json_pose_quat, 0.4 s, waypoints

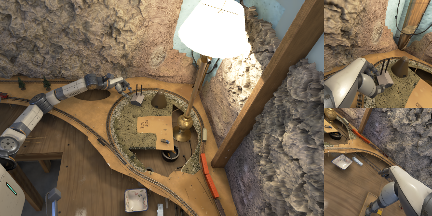R 428 -196 207, 0 0 -100, 100 0 0, 96, tips 15 -12 123, 21 106 124, 4 106 125, -13 107 122, -28 104 102. L 545 536 83, 66 -23 -71, -38 -92 -6, 15, tips 15 -26 124, 15 -69 126, 7 -43 74, -10 -41 66, -21 -40 59. Camera 504 -343 949, 18 65 -74, 98 -13 12
{"right": {"position": [0.428, -0.196, 0.207], "rotation": [0.000, -0.707, -0.707, 0.000], "gripper": 0.096, "thumb": [0.015, -0.012, 0.123], "index": [0.021, 0.106, 0.124], "middle": [0.004, 0.106, 0.125], "ring": [-0.013, 0.107, 0.122], "little": [-0.028, 0.104, 0.102]}, "left": {"position": [0.545, 0.536, 0.083], "rotation": [0.048, 0.906, -0.191, 0.375], "gripper": 0.015, "thumb": [0.015, -0.026, 0.124], "index": [0.015, -0.069, 0.126], "middle": [0.007, -0.043, 0.074], "ring": [-0.010, -0.041, 0.066], "little": [-0.021, -0.040, 0.059]}}

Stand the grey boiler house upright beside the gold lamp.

{"left": {"position": [0.536, 0.577, 0.074], "rotation": [0.044, 0.908, -0.189, 0.372], "thumb": [0.015, -0.025, 0.124], "middle": [0.007, -0.043, 0.073]}}
